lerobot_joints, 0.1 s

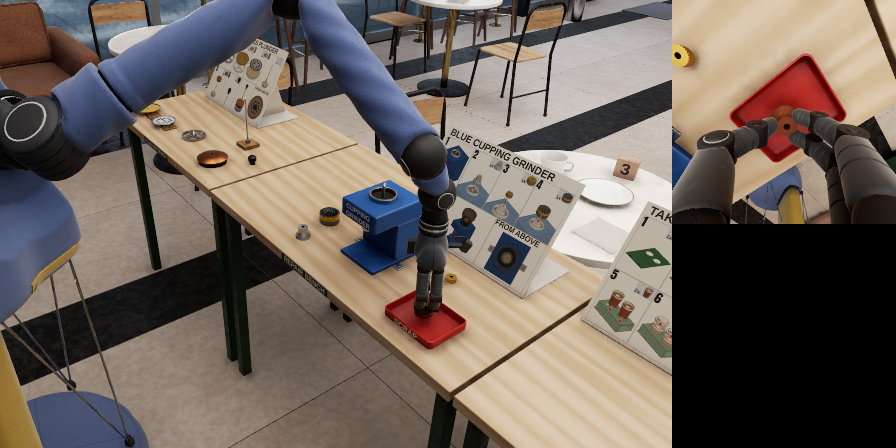R joints 128 37 107 96 43 26 -67, 312 -967 840, -4 -2 -100, -95 -31 4, 14, tips 0 -19 176, 15 19 178, -15 17 177. Torso joints 589. Base. Camera -725 -1130 1683, 79 29 -53, 36 -93 2
{"j1.pos": 127.9, "j2.pos": 37.1, "j3.pos": 107.1, "j4.pos": 95.7, "j5.pos": 43.2, "j6.pos": 25.7, "j7.pos": -67.3, "grip.pos": 9, "thumb_x.pos": 0.0, "thumb_y.pos": -18.7, "thumb_z.pos": 176.0, "index_x.pos": 15.2, "index_y.pos": 19.3, "index_z.pos": 178.0, "middle_x.pos": -15.2, "middle_y.pos": 17.1, "middle_z.pos": 177.2, "t1.pos": 589.1, "forward.pos": 0.0, "left.pos": 0.0, "turn_left.pos": 0.0}

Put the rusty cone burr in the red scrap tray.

{"j1.pos": 127.1, "j2.pos": 37.6, "j3.pos": 108.1, "j4.pos": 95.7, "j5.pos": 42.6, "j6.pos": 24.7, "j7.pos": -67.5, "grip.pos": 0, "thumb_x.pos": 0.0, "thumb_y.pos": -6.0, "thumb_z.pos": 171.2, "index_x.pos": 15.2, "index_y.pos": 6.5, "index_z.pos": 173.2, "middle_x.pos": -15.2, "middle_y.pos": 9.6, "middle_z.pos": 175.1, "t1.pos": 589.1, "forward.pos": 0.0, "left.pos": 0.2, "turn_left.pos": 0.0}
